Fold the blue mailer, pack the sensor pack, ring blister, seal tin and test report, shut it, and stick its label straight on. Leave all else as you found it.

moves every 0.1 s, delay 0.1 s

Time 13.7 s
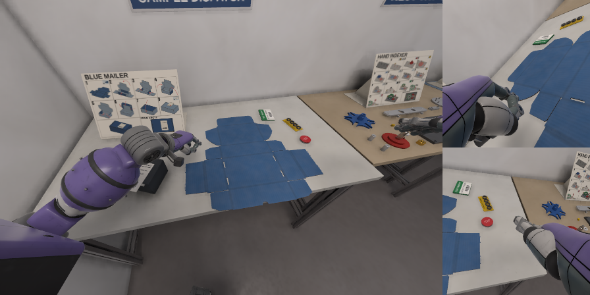C547 R616571312470595491539520590028t555604574i526641601m504653602r482645597e621546224 L470604340506599515465517408000t533422594i528394624m505460564r490463558e403585266 E512547

R448545542494497499500e483520548
R446537539496496496500e481513546
R445533536497495494500e479509546
R448524532498494492500e479503542
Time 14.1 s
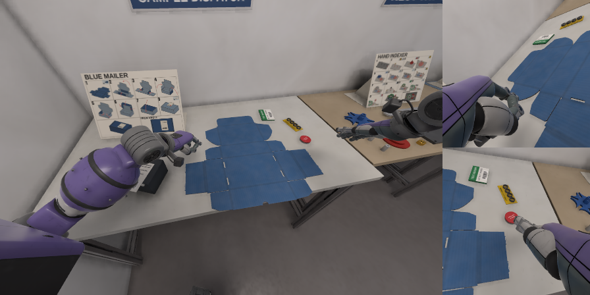C547 R596591329471594481536529589028t555604574i526641601m504653602r482645597e615555244 L470605340506599515465516408000t533422594i528394624m505460564r490463558e403585266 E512547

R454519527499494491500e480500538
R461513523501495491500e481498532
R467509518502496492500e483497526
R475505513501496493500e487496520
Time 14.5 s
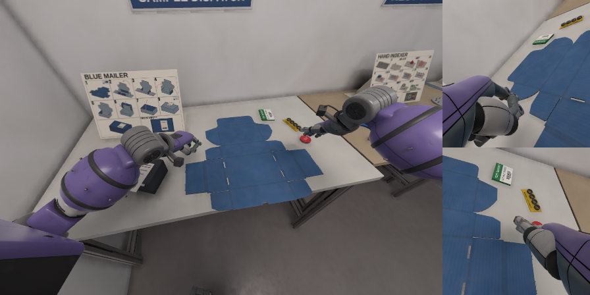C547 R577599340485596477532527591028t555604574i526641601m504653602r482645597e606555260 L470605340506599515465516408000t533422594i528394624m505460564r490463558e403585266 E512547

R483504509501497495500e490497514
R491502505e495498507
R497500502501499499500
R500501500
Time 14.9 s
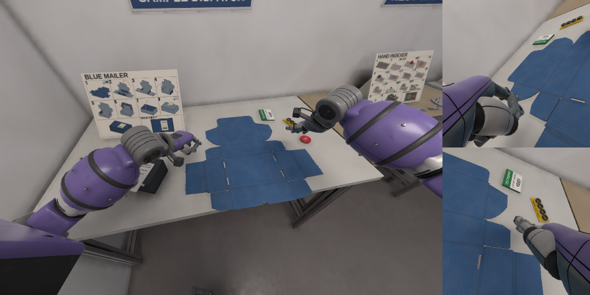C547 R570601345492597478530523593028t555604574i526641601m504653602r482645597e602554266 L470604340506599515465517408000t533422594i528394624m505460564r490463558e403585266 E512547

hold
hold
R500508501 L499508501
R500518502 L499518502
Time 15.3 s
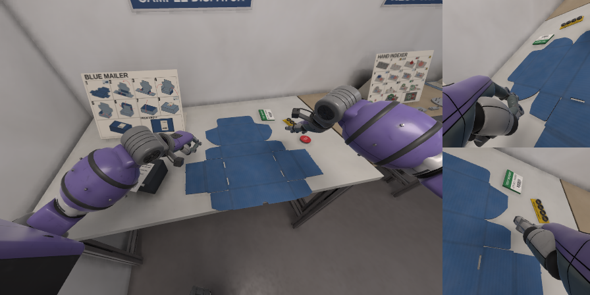C547 R569601345493597478530523593028t555604574i526641601m504653602r482645597e602554266 L470605340506599515465517408000t533422594i528394624m505460564r490463558e403585266 E512547

R499528503 L499528503
R499533504 L499532505
R499530504 L499530504
R499524503 L500523503500500500500
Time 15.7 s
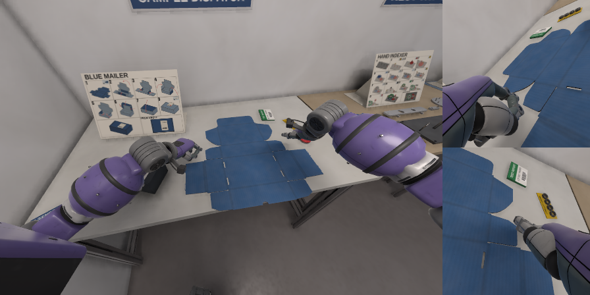C547 R569613346493597478529523593028t555604574i526641601m504653602r482645597e600558267 L470616342506599515464516408000t533422594i528394624m505460564r490463558e404588263 E512547

R499512502 L500512501
hold
R501500500500501500500
L500500500
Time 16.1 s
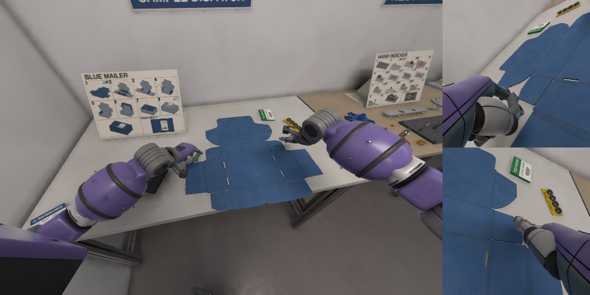C547 R569617347493597478529523593028t555604574i526641601m504653602r482645597e598561267 L470621342506599515464516408000t533422594i528394624m505460564r490463558e405589261 E512547

R500502500 L500502500
R500510499 L501510500
R500518498 L501518499499501500500
R501521498 L502521498
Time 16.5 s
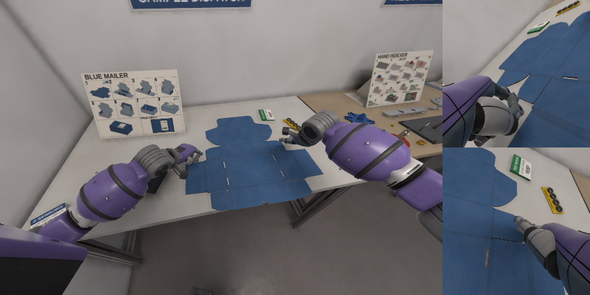C547 R569620347493597478530523592028t555604574i526641601m504653602r482645597e598562267 L470623342506599515464516408000t533422594i528394624m505460564r490463558e405590261 E512547

R500518499 L501518499
R500515499 L501515499
R500511499 L500511500
Li500496497
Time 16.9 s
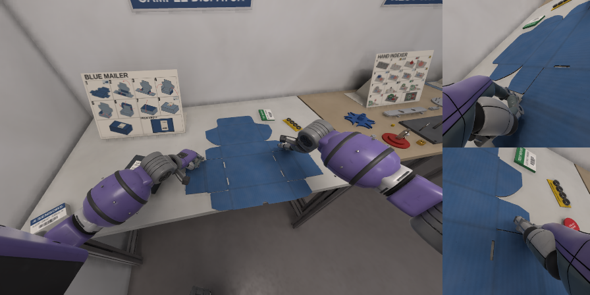C547 R569627346493597478530523592028t555604574i526641601m504653602r482645597e597565266 L471630342506599515464516408000t533422594i528393624m505460564r490463558e406591259 E512547

R500503500 Li500497497
Ri500503496 L500504500499500501500i501497497
Ri500503495 Li501498497
R500502499m501499501 Li500499498
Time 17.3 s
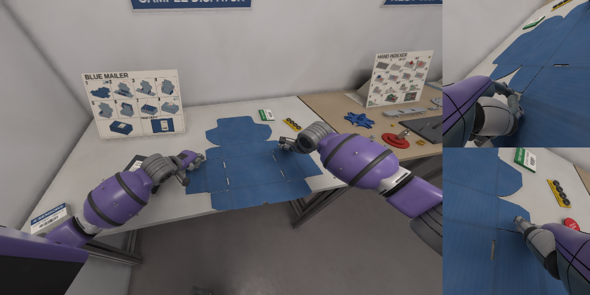C547 R569627347493598479530522593028t555604574i526641600m504654601r482645597e597565266 L470631342506599515464517408000t533422594i529390621m505460564r490463558e406592258 E512547

R499501497i501503494 L503501497i500500499
R498501493i501503494 L505500492499499500500i500500499
R499500489498499501500i500500498e507497495 L506499485i500502500
R501499485498498501500m500498503e510495492 L505499479499499501500
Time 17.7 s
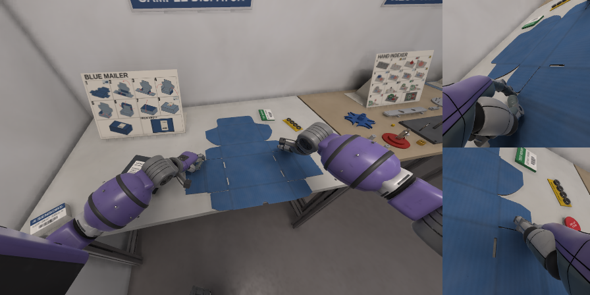C547 R569627344493597479530522593030t555604574i527642599m505655600r482645597e597566264 L472631339506599515464516408000t533422594i529388619m505460564r490463558e407592257 E512547

R503498482497497501500i500502498m500497504 L505499474i501501501
R504498479497496501500i501503496 L505499471498500501500i501501501
R505499477497496501500 L504499469i501501501
R505498476496496501500i500500499 L504499468498500501500
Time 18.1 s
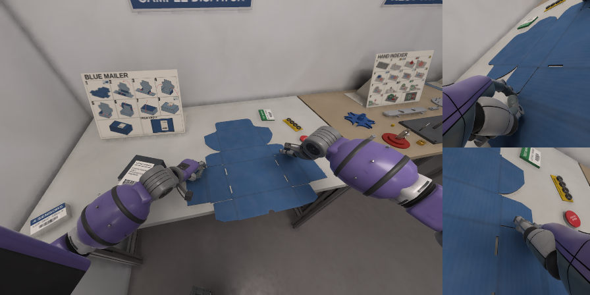C547 R570626337493597476525525593029t555604574i527642599m505655601r482645597e602564260 L474630329505599513465514407000t533422594i529389619m505460564r490463558e406593251 E512547

R505498477496496501500i500500499 L504499469498500501500i500502502
R506498478496496501500i500500499 L504499470498500501500i500504502
R506499480497497501500i500503497m499497503 L504499472498500501500i500503502
R505499482497497501500i500504496 L504500475498500501500
